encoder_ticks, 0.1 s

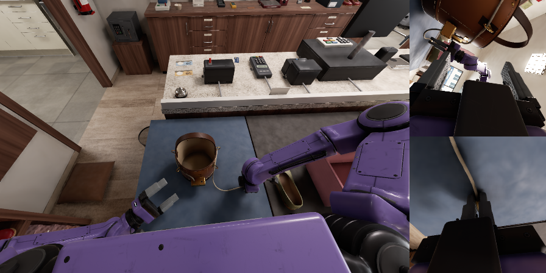R joints 106 47 28 135 -105 -62 24, 283 -222 834, 0 -7 -100, 100 -6 0, 9. L joints 48 83 58 136 70 -53 -79, 266 113 967, 55 -84 2, 34 25 91, 94. Torso joints 826. Base. Head -6 56. Camera 121 -7 1530, 56 -6 -83, -10 -99 0
3257,2585,2371,3587,859,1345,2320,9,2592,2991,2706,3591,2844,1449,1151,94,826,0,0,2048,1980,2684

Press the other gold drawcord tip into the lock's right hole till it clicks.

3257,2585,2371,3587,859,1345,2320,0,2592,2991,2706,3591,2844,1449,1151,94,826,0,0,2048,1980,2683
